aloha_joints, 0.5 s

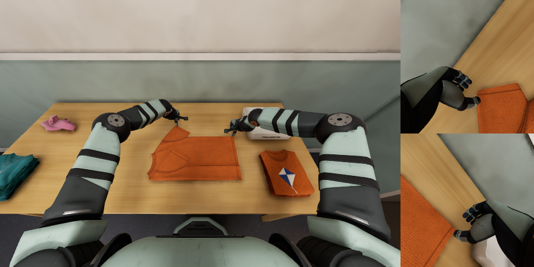R joints 102 31 52 86 37 18 -37, 616 -188 84, 1 1 -100, 100 1 1, 32, tips 13 17 105, 18 62 105, 3 62 105, -11 62 102. L joints 95 11 50 52 36 2 -37, 695 141 82, 0 0 -100, -100 0 0, 32, tips 13 -17 104, 18 -62 105, 3 -62 105, -11 -62 102. Torso joints 764. Base. Head 0 52. Camera 132 -1 690, 61 0 -79, 0 -100 0
[1.662, 0.186, 0.877, 0.913, 0.632, 0.034, -0.651, 0.40, 0.013, -0.017, 0.104, 0.018, -0.062, 0.105, 0.003, -0.062, 0.105, -0.011, -0.062, 0.102, 1.775, 0.533, 0.911, 1.494, 0.637, 0.316, -0.641, 0.40, 0.013, 0.017, 0.105, 0.018, 0.062, 0.105, 0.003, 0.062, 0.105, -0.011, 0.062, 0.102, 0.764, 0.000, 0.000, 0.000, 0.000, 0.908]

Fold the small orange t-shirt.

[1.683, 0.191, 0.877, 0.929, 0.643, 0.029, -0.647, 0.41, 0.013, -0.016, 0.104, 0.018, -0.063, 0.105, 0.003, -0.062, 0.105, -0.011, -0.062, 0.102, 1.793, 0.540, 0.922, 1.507, 0.658, 0.311, -0.637, 0.40, 0.013, 0.016, 0.104, 0.018, 0.062, 0.105, 0.003, 0.061, 0.106, -0.010, 0.062, 0.103, 0.709, 0.000, 0.000, 0.000, 0.000, 0.908]
